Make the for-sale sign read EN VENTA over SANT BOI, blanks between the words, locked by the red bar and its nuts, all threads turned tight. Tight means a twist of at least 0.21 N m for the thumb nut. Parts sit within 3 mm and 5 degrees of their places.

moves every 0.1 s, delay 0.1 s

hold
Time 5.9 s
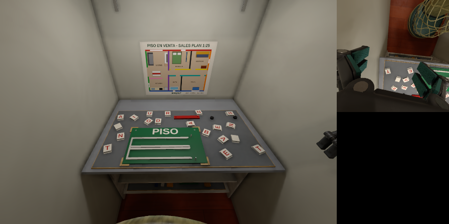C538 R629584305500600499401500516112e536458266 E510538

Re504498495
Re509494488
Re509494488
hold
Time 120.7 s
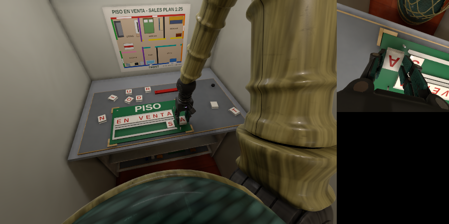C548 R518648368500600500402500478044e536474338 E475548

R497513500
R498511499
R497508499
R494505498
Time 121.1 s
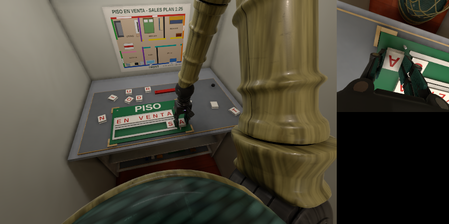C548 R517653367500600500402501478044e531478341 E475548

R491502498
R488501497
R484501497
R480501496
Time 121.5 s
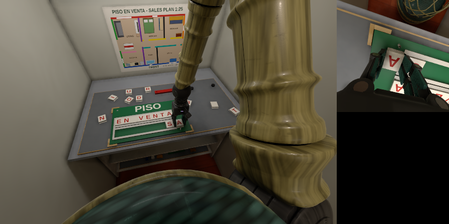C548 R512653366500600500402500478044e528478341 E475548

R478501495500500500500
R477500495
R480500496
R485499497
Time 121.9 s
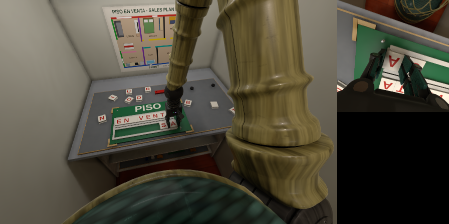C548 R503653364500600500402500478044e520478339 E475548

R490499498500500501510
R496499499500500500507
R499500499500500500500
hold
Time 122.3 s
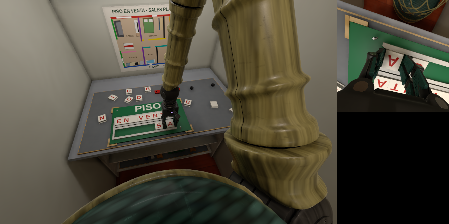C548 R500653364500600500402500478051e518478338 E475548

hold
hold
R500494500e509496498
R500489500e512492494
R497483500e511489490
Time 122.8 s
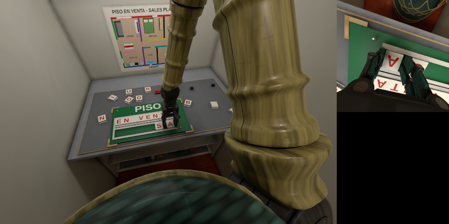C548 R500652364500600500402500478051e521477337 E475548

R492481500500499500506e508488487
R479484502e499492489
R466489504500498500500e488498493
R451495506500497500500e476504497
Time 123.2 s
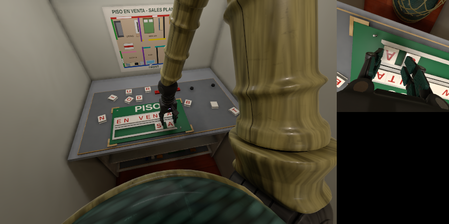C548 R494644364500600501403500477057e520473333 E475548

R440499507500496500500e468509499
R434500507499496500500
R433499507500495500500
R433500507500495501500
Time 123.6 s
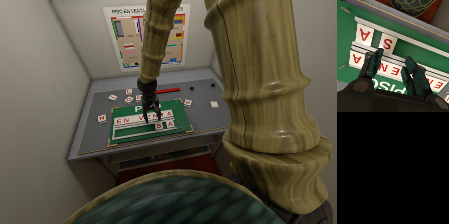C548 R468644367501600500404501472057e506478332 E475548

R433500507500496501500
R432500508500496501500
R432501508500496501500
R433502507500496501500
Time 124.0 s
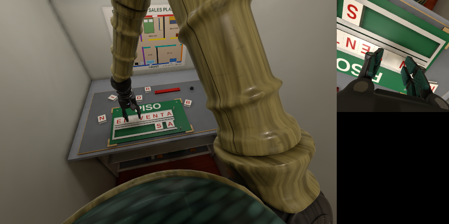C548 R439644370500600500406500465057e491485332 E475548

R433504507500496501500e467526504
R434508508501496501500e467530505
R437513507501496501500
R447515506500496500500
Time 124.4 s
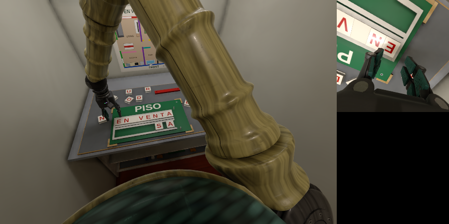C548 R411646373500600500408500460057e476498333 E475548

R459514505500497501500
R476511504501498501500
R489508502
R497504501
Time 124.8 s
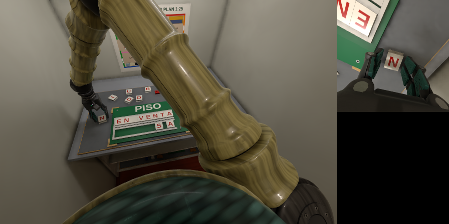C548 R395652374501600500410500456057e468507334 E475548

hold
hold
hold
hold
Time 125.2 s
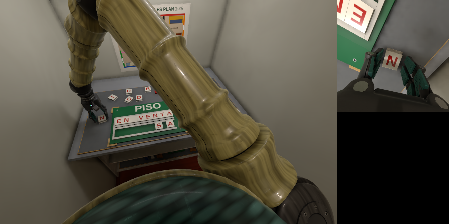C548 R395652374500600500410500456057e468507334 E475548

R500500500
R500502501
R500505502e503505508
R499506503e505507511
R500505502e505506510
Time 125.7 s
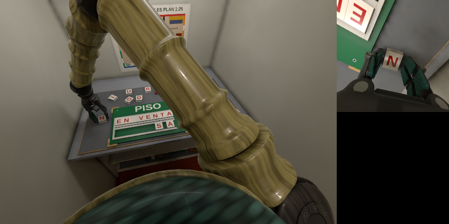C548 R395654375500600500410500456057e469509337 E475548

R500503500500501500483e503504506
hold
R500500499500500500500
hold
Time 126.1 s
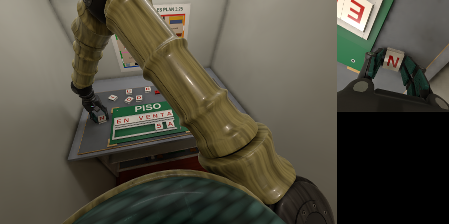C548 R395655376500600500410500457057e470510338 E475548

hold
hold
hold
hold
R500497500
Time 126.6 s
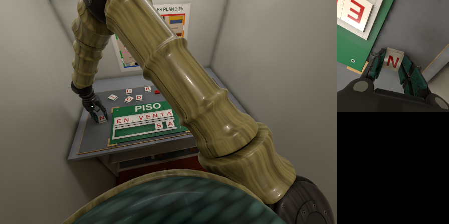C548 R395655375500600500410500457044e470510338 E475548

R500491500
R502484500
R505479499
R513478499500501500500
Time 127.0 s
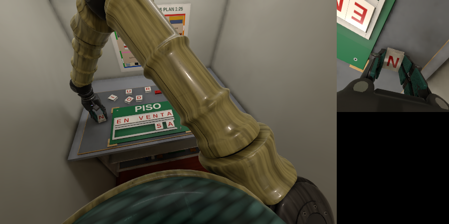C548 R395650375500600500410500457044e472506337 E475548

R524480498
R539487497499502500500
R551494496499503500500
R558498497500503500500
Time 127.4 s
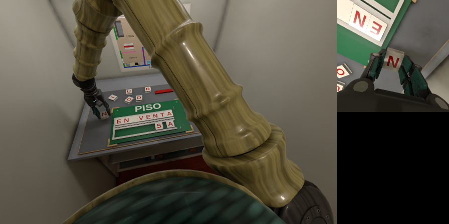C548 R408643375499600500409500459044e482495336 E475548

R561500496500503499500
R562500495500504499500e533480502
R562500495500504499500e534481503
R562500496499503499500e533482501
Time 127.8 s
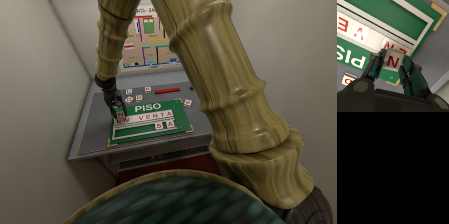C548 R434643373499600501407500464044e497486336 E475548

R561500495499503500500e532484500
R561499495500503500500e532485499
R562499496500503499500e532486499
R562500496500503499500e532488499
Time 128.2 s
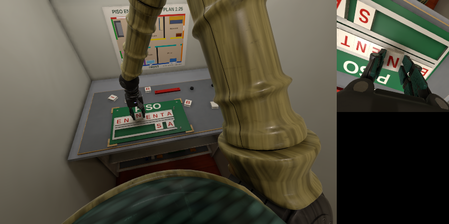C548 R461643371499600500405499468044e511479336 E475548

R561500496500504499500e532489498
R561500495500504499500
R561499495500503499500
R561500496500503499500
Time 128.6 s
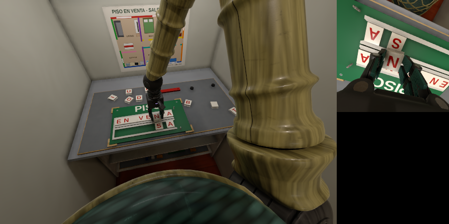C548 R488643369499600500404499473044e526474336 E475548

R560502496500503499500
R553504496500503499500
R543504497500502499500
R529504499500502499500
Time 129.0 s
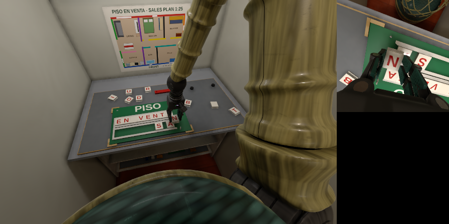C548 R512644368499600500403499477040e539473336 E475548

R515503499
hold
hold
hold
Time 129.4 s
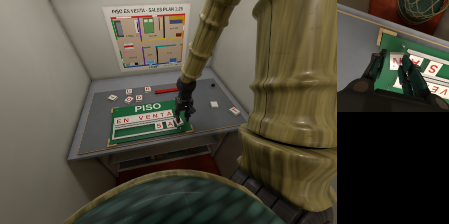C548 R518645367499600500402499478040e541473336 E475548

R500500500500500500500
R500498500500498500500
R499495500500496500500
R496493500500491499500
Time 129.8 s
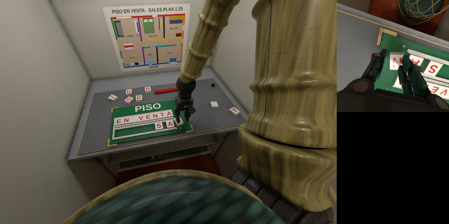C548 R518645367500600500403500476040e542472336 E475548

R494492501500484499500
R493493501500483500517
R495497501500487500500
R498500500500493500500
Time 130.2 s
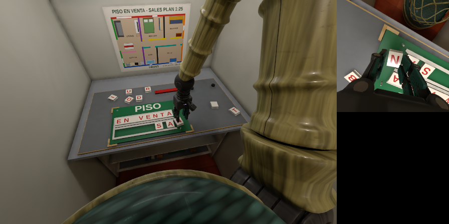C548 R515642368500600500410500457048e544471335 E475548

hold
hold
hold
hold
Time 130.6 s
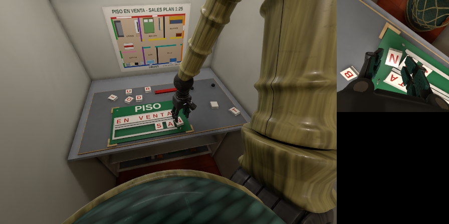C548 R515642368500600500411500454057e544472335 E475548

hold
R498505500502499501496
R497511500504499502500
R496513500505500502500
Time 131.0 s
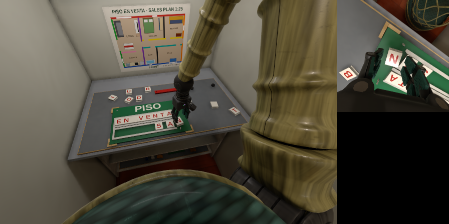C548 R514645368498600503412500453053e540472336 E475548

R496510501506500501500
R498508501505500501500
R499506501
R500504501
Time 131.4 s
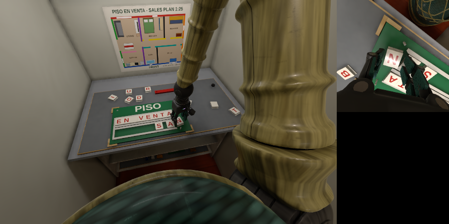C548 R514648368497600509412502453053e530474336 E475548

hold
R500500499
hold
hold
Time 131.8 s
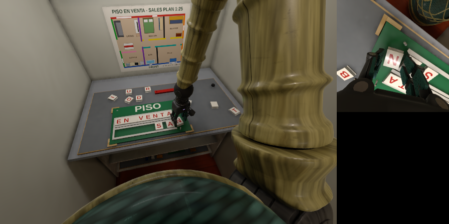C548 R513649368497600509412501453053e530474336 E475548

hold
R500501500
R500503500501500500500
R500505501
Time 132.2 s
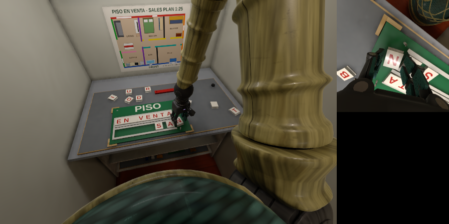C548 R513650368497599510412502453053e528475337 E475548

R499506501
R499506501
R500505500
R500504499
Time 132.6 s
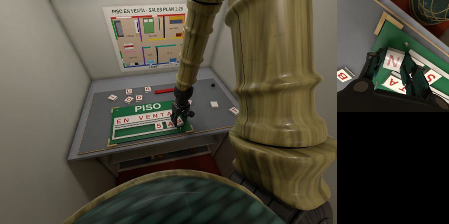C548 R513652369497599510412502453053e526476338 E475548

R500500499
hold
R500500500
hold
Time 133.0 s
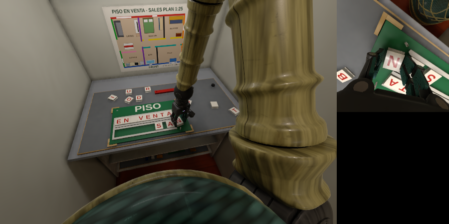C548 R513652369496599510412501453053e526476338 E475548

hold
hold
R500500500500500500487
R500499499
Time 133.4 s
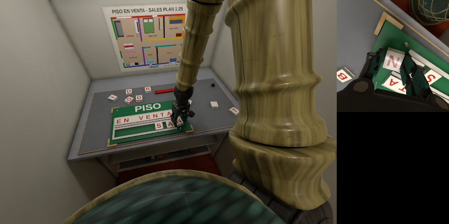C548 R513652369497599510412502453053e526476338 E475548

hold
hold
R500499500
R500495500
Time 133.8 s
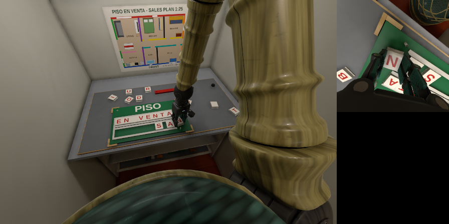C548 R513651369497599510412502453040e527476338 E475548

R500490500499501500500
R502486499499504500500
R506487498497509499500
R510492497496516499500
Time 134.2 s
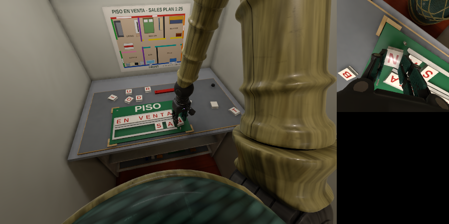C548 R515646368498600508409501459040e533472335 E475548

R510496498495518499500
R507499498494513499500
R504500498495507500500
R502500499498503500500
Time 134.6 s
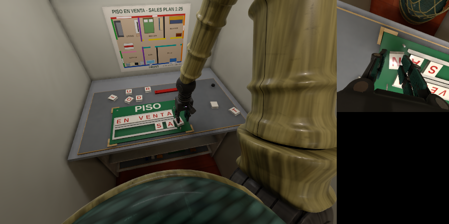C548 R518646367500600500403500478040e540473336 E475548

R500500500
hold
hold
R499499501500497500500
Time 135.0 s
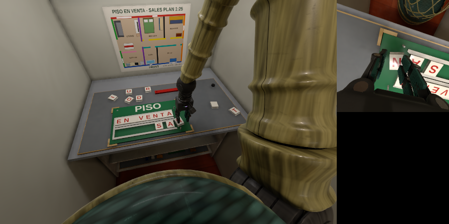C548 R518646367500600500402500478040e540473336 E475548

R497499502500493500500
R493499504500486500500
R491499505500482500517
R493499504500485500500
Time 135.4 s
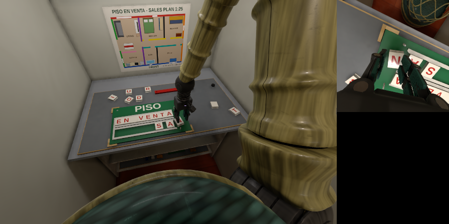C548 R516645369500600500408500461040e542473337 E475548

R495500502500490500500
R497500501500495500500
hold
hold
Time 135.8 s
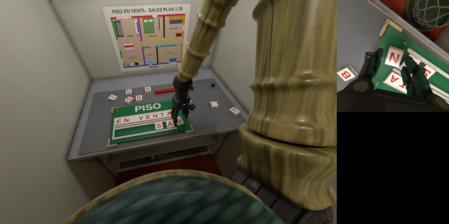C548 R514645370500600500412500452057e542474338 E475548

hold
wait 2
R499500498503500500496
R499500496505500500500
R498503495506500500500
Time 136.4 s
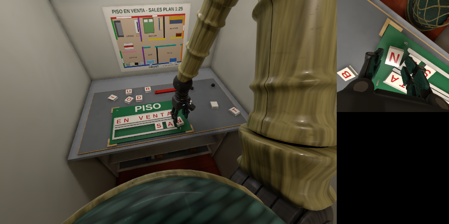C548 R514645369500600503412501452053e537473336 E475548

R498507496505500500500
R499509499504500500500
R500507501503500500500
R500504500
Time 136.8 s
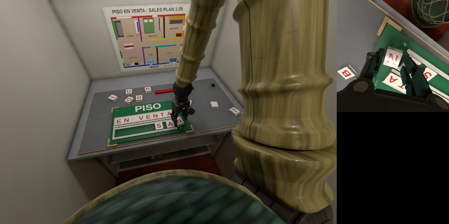C548 R514648368500600509412504453053e526474334 E475548

hold
hold
hold
R500501500
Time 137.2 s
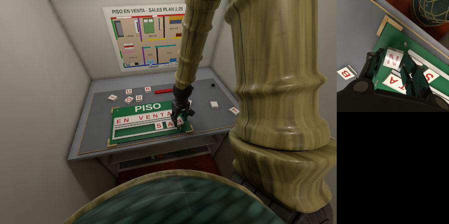C548 R514649368500599510412504453053e524474335 E475548

R500503500
R500505501
R500506501
R500505501
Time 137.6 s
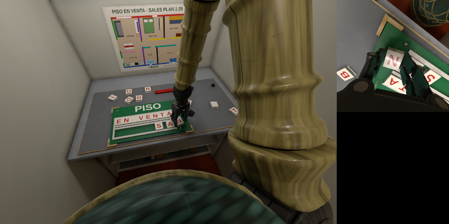C548 R514651369500599510412504453053e523475336 E475548

R500505500
R500504500
R500500500
hold
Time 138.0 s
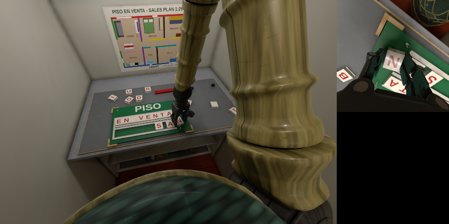C548 R514652369499599510412504453053e523476337 E475548

hold
R499500499
hold
hold
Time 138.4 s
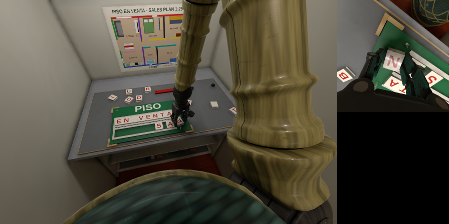C548 R514652369499599510412504453053e522476337 E475548

R500500500500500500487
hold
hold
hold
